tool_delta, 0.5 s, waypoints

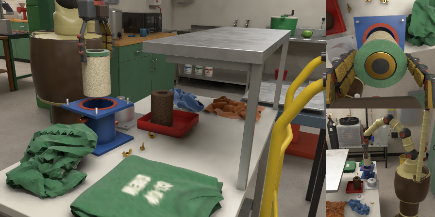R -222 166 1003, 0 100 0, -58 0 -81, 93. Camera 483, 1 33 94, 100 -3 0

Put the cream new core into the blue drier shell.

R500500592500500500491
